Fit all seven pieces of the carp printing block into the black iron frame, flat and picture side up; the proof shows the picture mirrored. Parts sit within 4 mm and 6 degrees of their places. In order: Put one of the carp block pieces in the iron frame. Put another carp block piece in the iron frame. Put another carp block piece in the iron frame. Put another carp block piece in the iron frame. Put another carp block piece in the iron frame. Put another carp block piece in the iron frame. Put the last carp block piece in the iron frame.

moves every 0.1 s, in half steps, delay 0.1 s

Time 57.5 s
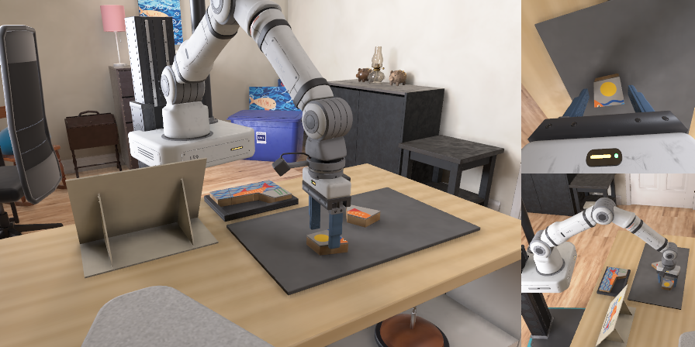C519 R526594417500600500470500595073e485480479

hold
hold
hold
R500500500500500500481
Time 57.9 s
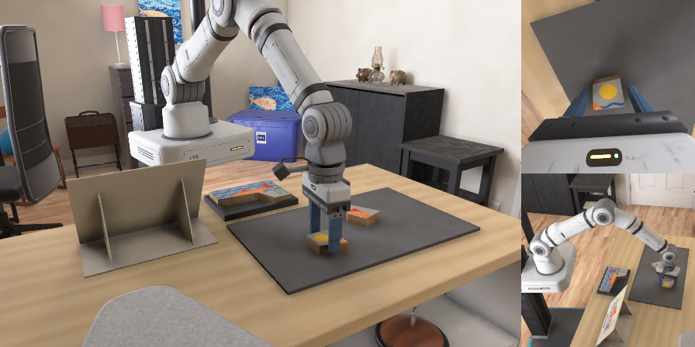C519 R526596417501600500469500595073e486481479

hold
hold
hold
hold
R500500500500500500495
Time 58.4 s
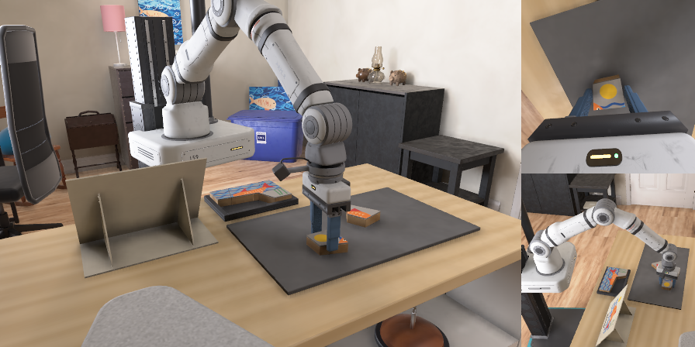C519 R526596417501600500469500595057e486481479

R500494500
R500472500
R497448502500498500500
R484446516500484500500
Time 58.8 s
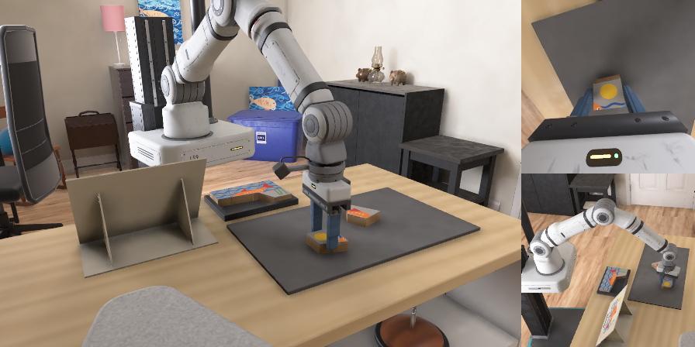C519 R526593417501600500469500595056e485478480

R468460532500470500500
R449476553500450500500
R433484568498436501500
R423492578499426503500
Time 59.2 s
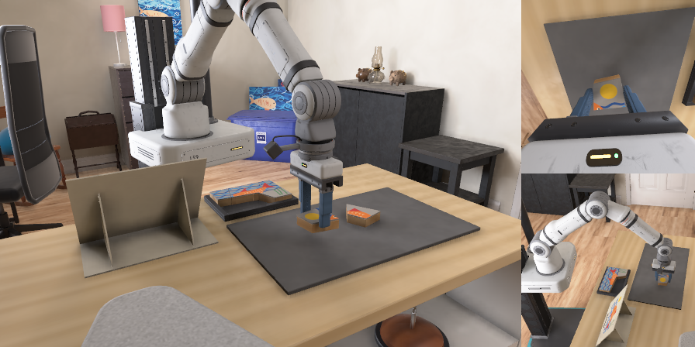C519 R518585424501600500445501584056e479466487

R419498583501422502500
R417500584501420502500
R416500585501418502500
R417498584501418502500
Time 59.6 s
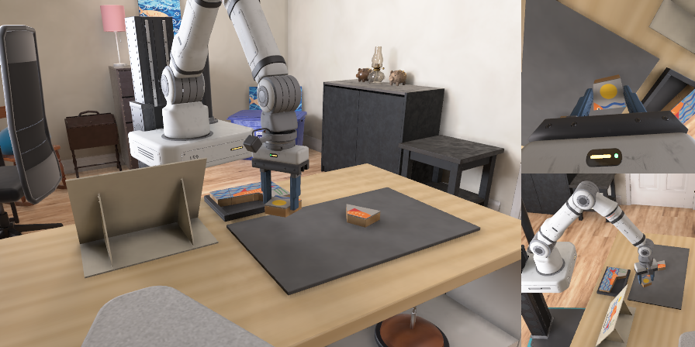C519 R502585441501600499409501542056e470455495

R418500581501420502500
R421502576501426502500
R431506569501434502500
R449514553501450502500
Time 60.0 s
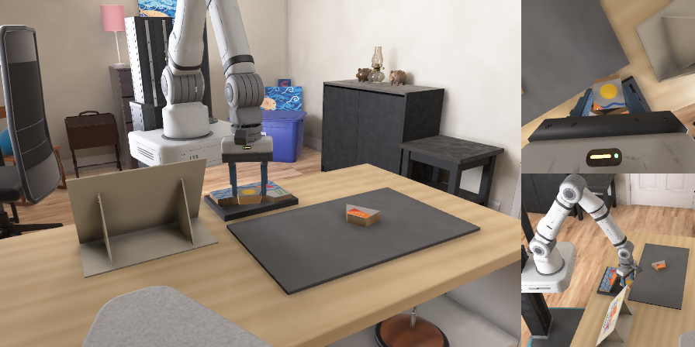C519 R485585458500600500401500489056e462447502

R465520537500464500500
R481520518500482500500
R495516506
hold
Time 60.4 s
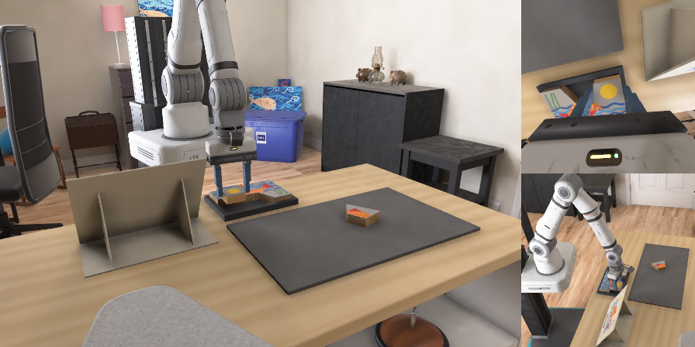C519 R479589465500600500405500468056e461447501

R502504499
hold
hold
hold
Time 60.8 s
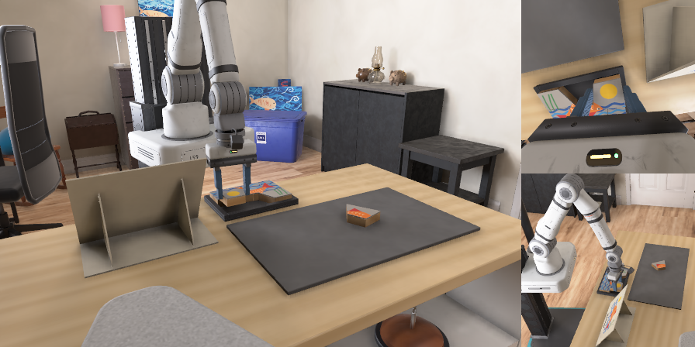C519 R479590464500600500405500468056e462448501

R501500504500498500500
R502502506
R501506504
R499510503
R498510501
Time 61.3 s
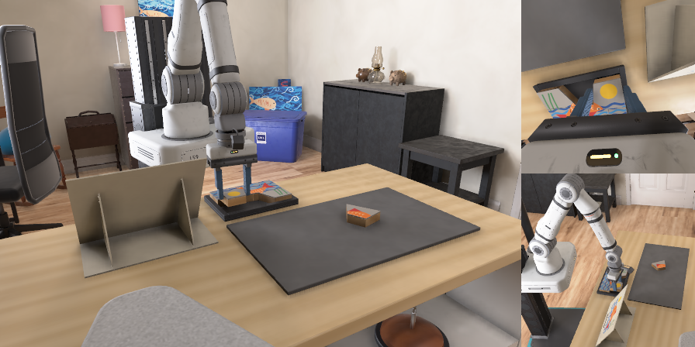C519 R479591465500600500406500467056e462448500

R498508504
R498508504
R498510504
R499510503
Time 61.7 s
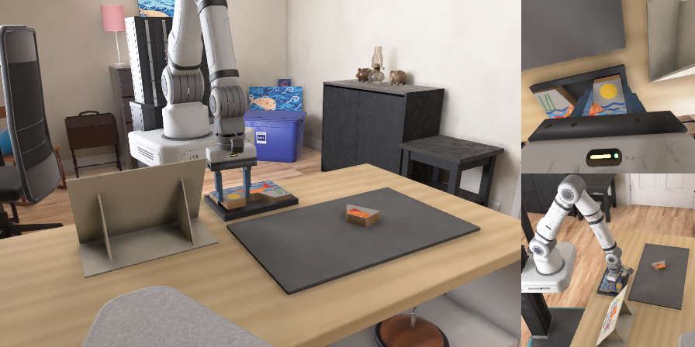C519 R479592466500600500406500467056e463449499

R498510501
R497510499
R497510499
R497510499
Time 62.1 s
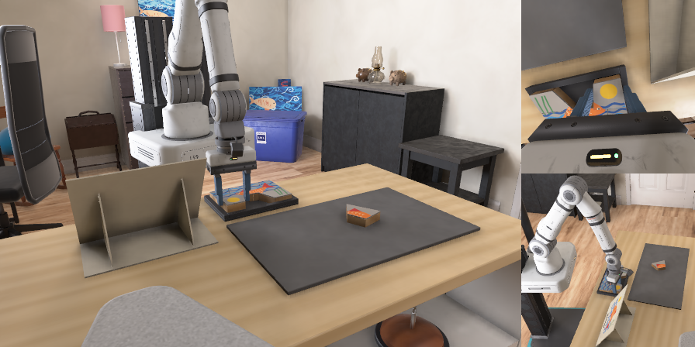C519 R478595466500600500406500467056e464451497

R497510499
hold
hold
R500502500500500500514
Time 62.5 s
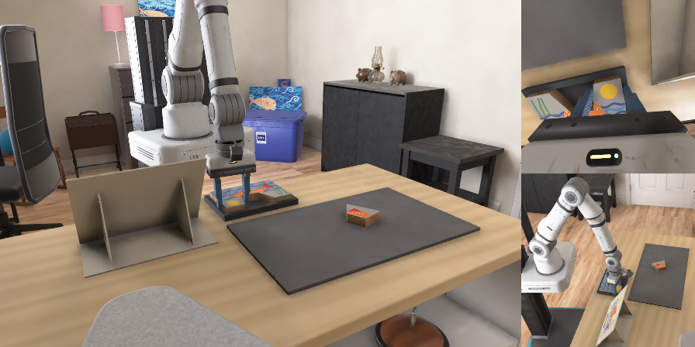C519 R478596466500600500406500467056e464451496

hold
hold
hold
R500496500
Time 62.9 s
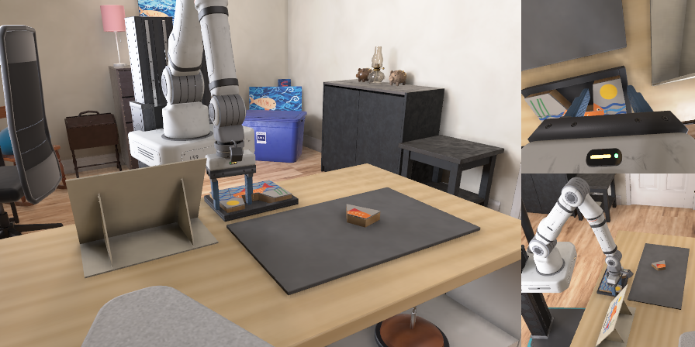C519 R478597466500600500406500467070e464452496

R500482500
R503464501
R519446496500494500500
R541440489500490500500
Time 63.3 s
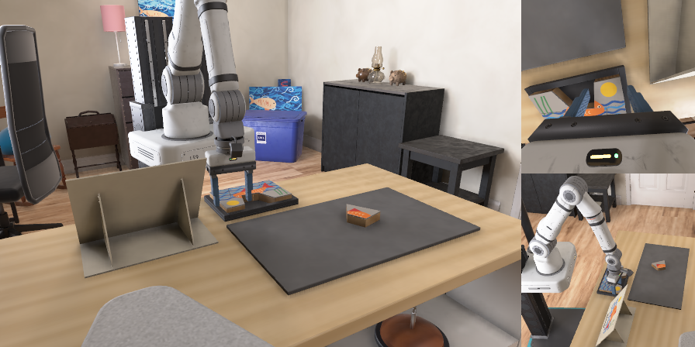C519 R478593466500600500406500467070e463449499

R567452480500484500500
R588472476500478500500
R603490473500474500500
R607498472500474500500
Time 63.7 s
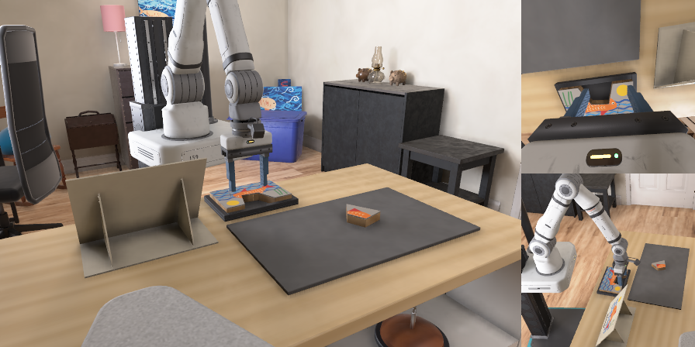C519 R491584462500600500410500457070e466447505

R609500471500474500500
R609500471500474500500
R609500471500474500500
R609500471499474498500
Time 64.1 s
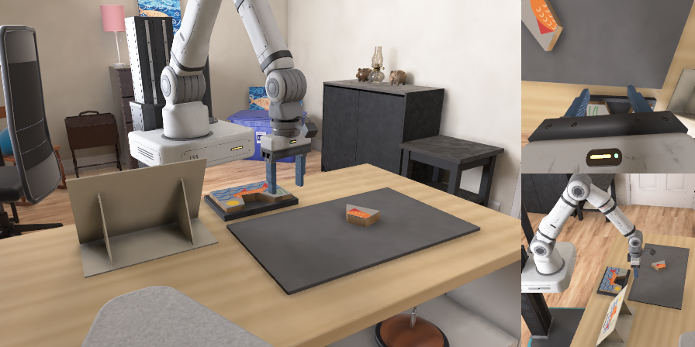C519 R513583456499600500419500441070e477453502

R609500471499474498500
R605500473499474498500
R598502473502476499500
R588508476502478499500
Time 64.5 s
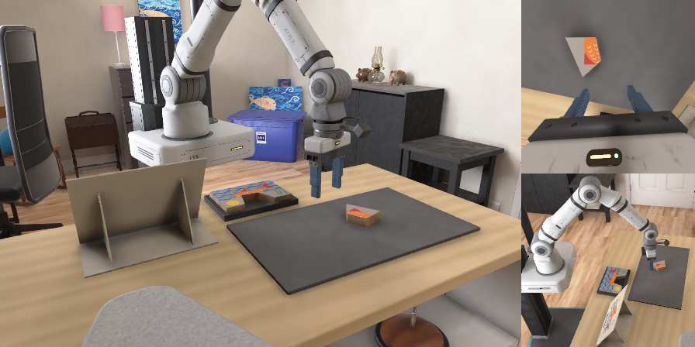C519 R538584449500600500434500425070e491465498

R568518482499484498500
R546524490499490498500
R523516494499494498500
R508506497
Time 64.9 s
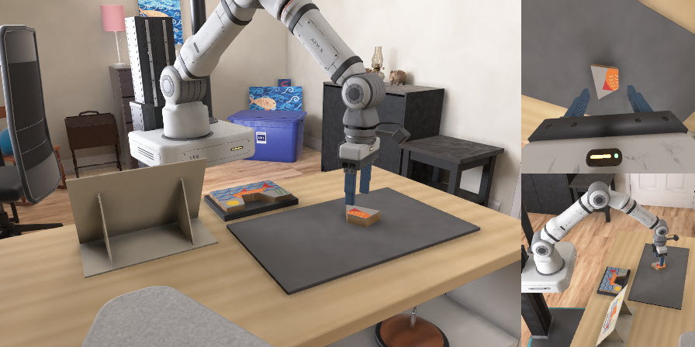C519 R550587446500600500442500419070e497472496

hold
hold
hold
R500518500
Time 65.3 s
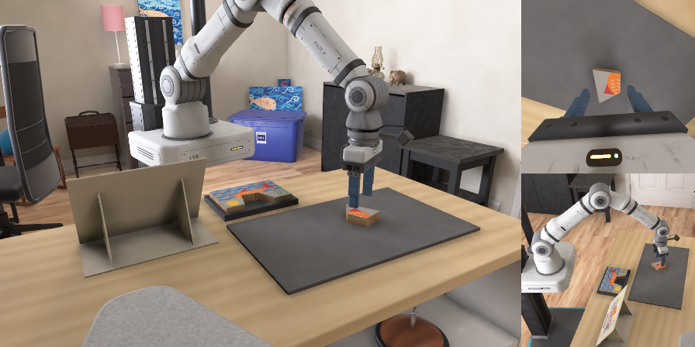C519 R551587446500600500442500418070e497472496

R500534500
R502536499
R502522499
R500512500500502500500
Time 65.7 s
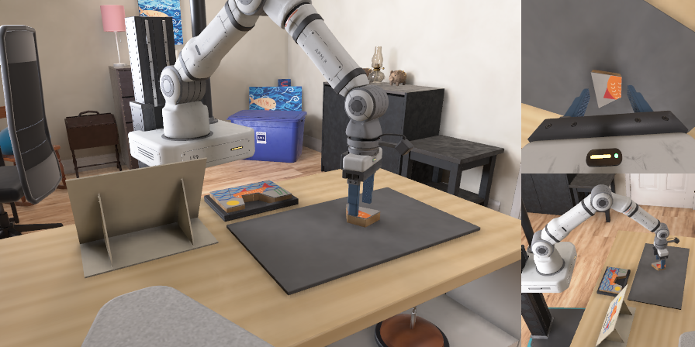C519 R551593446500600500442500418070e499475495

R498508501
R500506500
hold
R500500500
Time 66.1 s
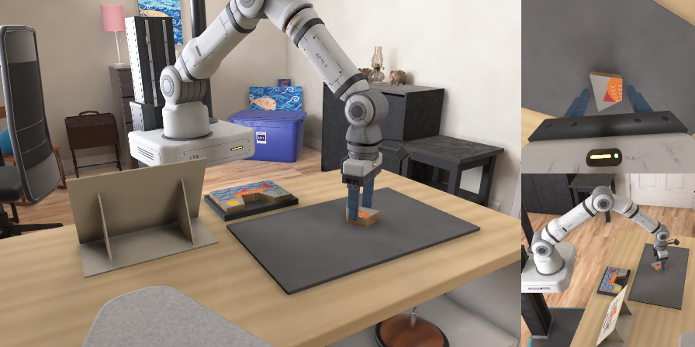C519 R551595446500600500442500419070e499476494

hold
R500500500500500500480
hold
hold
hold
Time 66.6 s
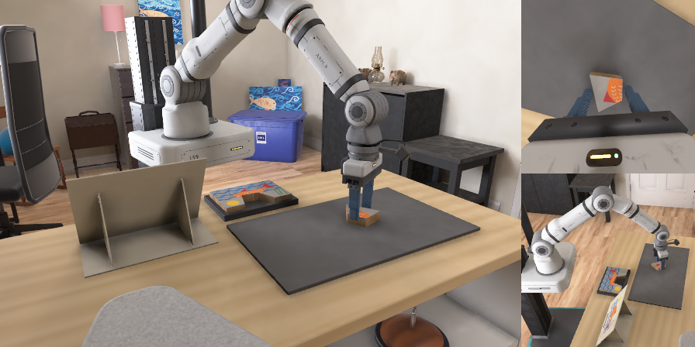C519 R551595446500600500442500419058e500477494

R498494501
R498472501
R498448501500502500496
R487446506500514500500
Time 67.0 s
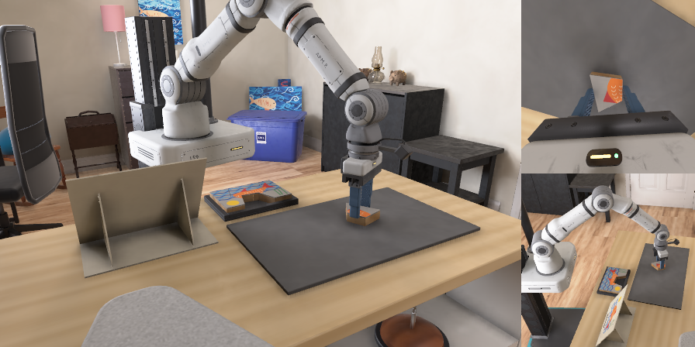C519 R551592446500600500441500419053e498474495

R470460513500528500500
R452476521500546500500
R438484526500562500500
R428494530501572502500
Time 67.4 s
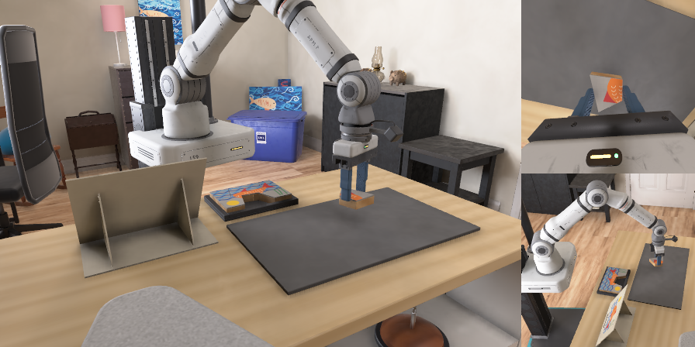C519 R546585448500600500427500431053e494467498

R425498532503576501500
R423500534502578499500
R423498534500578500500
R423498534500578500500
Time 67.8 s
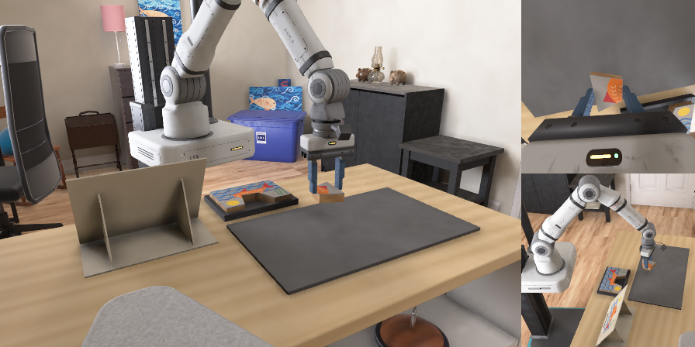C519 R531584455501600500403501478053e486459501

R425500535501578502500
R423500534501578502500
R423498534500578500500
R423498534500578500500
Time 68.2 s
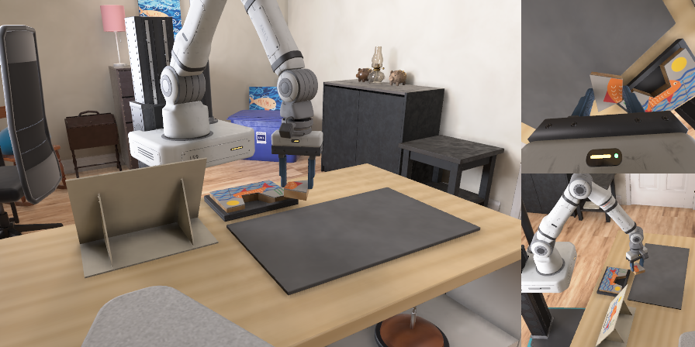C519 R513584462500600500408500539053e476450506

R423500534500576500500
R431502531501570502500
R439506528500564500500
R453514520500550500500
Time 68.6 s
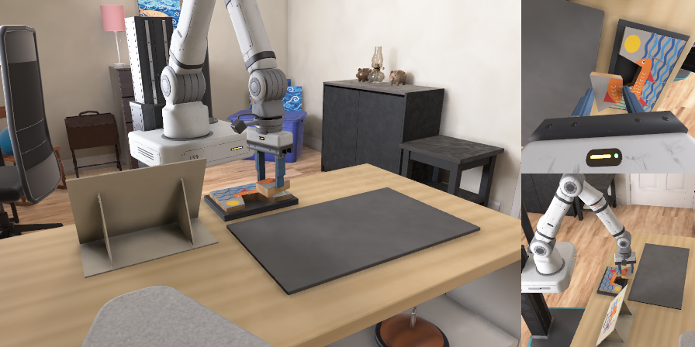C519 R500584468500600500436500577053e470447508

R466520514500534500500
R483520507501516502500
R495516503
R500508500500500500500
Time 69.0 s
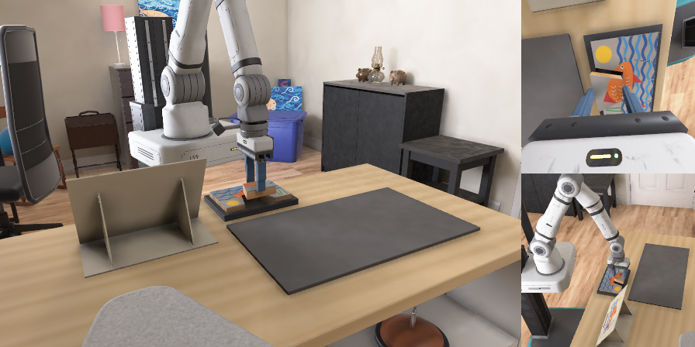C519 R492587472500600500458500591053e468447507

hold
hold
hold
hold
